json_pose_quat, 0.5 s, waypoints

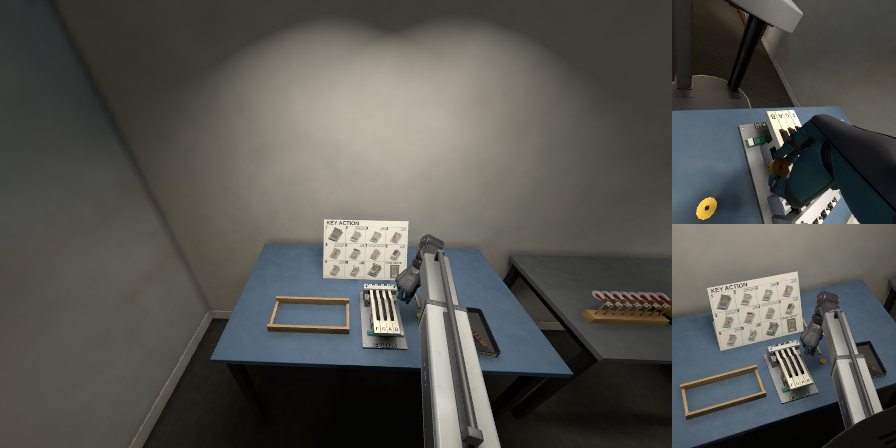R 620 -94 142, 4 -7 -100, -61 79 -8, 19, tips 15 29 122, 24 61 123, 6 63 123, -8 29 64, -17 31 56. Base. Camera 43 173 872, 83 2 -56, 3 -100 0
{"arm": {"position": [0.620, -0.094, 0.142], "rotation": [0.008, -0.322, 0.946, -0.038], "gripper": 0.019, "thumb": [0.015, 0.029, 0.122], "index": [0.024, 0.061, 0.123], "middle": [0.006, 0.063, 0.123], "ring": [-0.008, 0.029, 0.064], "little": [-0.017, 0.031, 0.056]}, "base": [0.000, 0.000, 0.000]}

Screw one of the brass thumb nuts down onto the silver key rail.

{"arm": {"position": [0.685, 0.016, 0.141], "rotation": [0.015, -0.436, 0.899, -0.037], "gripper": 0.004, "thumb": [0.018, 0.052, 0.113], "index": [0.022, 0.050, 0.120], "middle": [0.005, 0.052, 0.118], "ring": [-0.008, 0.029, 0.063], "little": [-0.016, 0.031, 0.057]}}
